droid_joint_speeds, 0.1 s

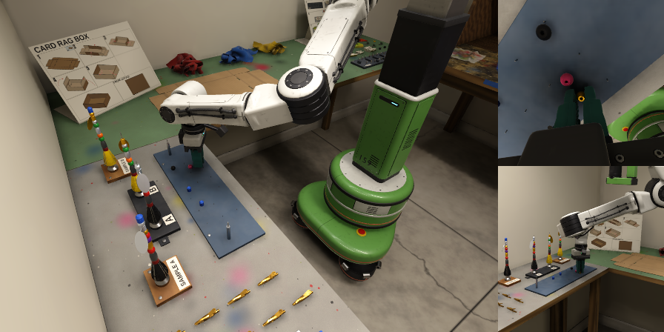R joints -36 68 104 89 -68 -76 -22, 769 -116 847, 0 0 -100, -60 -80 -1, 11. Torso joints 508. Base. Camera 1029 573 1447, -42 -63 -65, -84 55 0

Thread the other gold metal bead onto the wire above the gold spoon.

[-0.02, 0.06, -0.05, 0.09, -0.05, -0.08, -0.03, 1.00, 0.000, 0.000, 0.000, 0.00]
